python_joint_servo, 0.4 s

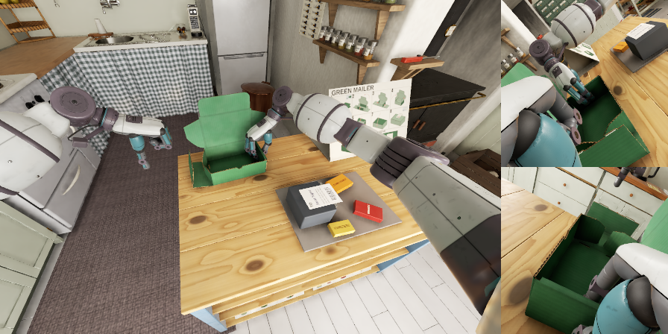R joints 93 35 -63 65 107 -84 -70, 804 -185 34, -15 5 -99, -9 99 6, 3, tips 22 41 152, 28 64 153, 7 65 154. L joints 91 50 -59 95 108 -63 -52, 753 153 157, 10 -22 -97, -10 97 -23, 47, tips 41 17 150, 30 -52 80, 8 -50 80. Torso joints 418. Base. Head -13 45. Camera 222 -18 572, 69 -16 -71, -22 -97 0
right.servo_j([1.616, 0.611, -1.096, 1.128, 1.863, -1.473, -1.222])
right.gripper.move(0.003)
right.move_thumb(0.022, 0.041, 0.152)
right.move_index(0.028, 0.064, 0.153)
right.move_middle(0.007, 0.065, 0.154)
left.servo_j([1.591, 0.875, -1.031, 1.652, 1.887, -1.094, -0.913])
left.gripper.move(0.047)
left.move_thumb(0.041, 0.017, 0.150)
left.move_index(0.030, -0.052, 0.080)
left.move_middle(0.008, -0.050, 0.080)
torso.move(0.418)
base.move(0.000, 0.000, 0.000)
head.move(-0.225, 0.790)

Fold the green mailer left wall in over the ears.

right.servo_j([1.613, 0.617, -1.094, 1.146, 1.862, -1.470, -1.209])
right.gripper.move(0.000)
right.move_thumb(0.025, 0.069, 0.141)
right.move_index(0.029, 0.045, 0.144)
right.move_middle(0.007, 0.056, 0.149)
left.move_thumb(0.041, 0.016, 0.150)
left.move_index(0.030, -0.052, 0.079)
